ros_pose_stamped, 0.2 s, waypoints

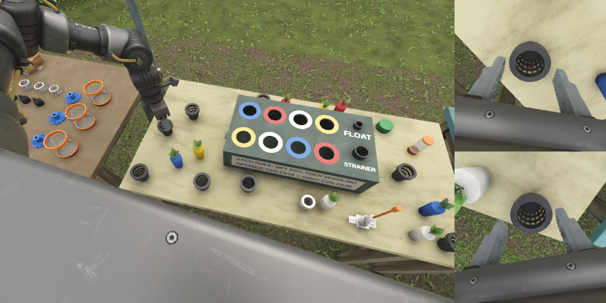R 385 -585 73, 0 0 -100, 66 -75 0, 63. L 503 393 74, 0 0 -100, -66 -75 0, 63. Base. Camera 112 20 715, 46 15 -87, 31 -95 0
right_pose: {position: {x: 0.3854, y: -0.5847, z: 0.0726}, orientation: {x: 0.936, y: 0.352, z: 0.000, w: 0.001}}
right_gripper: {position: 0.0632}
left_pose: {position: {x: 0.5035, y: 0.3932, z: 0.0735}, orientation: {x: -0.936, y: 0.352, z: 0.001, w: 0.001}}
left_gripper: {position: 0.0630}
base: {forward: 0.0000, left: 0.0000, turn_left: 0.000}

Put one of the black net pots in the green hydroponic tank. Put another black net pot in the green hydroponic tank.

right_pose: {position: {x: 0.3858, y: -0.5857, z: 0.0545}, orientation: {x: 0.936, y: 0.352, z: 0.000, w: 0.001}}
right_gripper: {position: 0.0633}
left_pose: {position: {x: 0.5024, y: 0.3938, z: 0.0544}, orientation: {x: -0.936, y: 0.352, z: 0.002, w: 0.000}}
base: {forward: 0.0000, left: 0.0000, turn_left: 0.001}
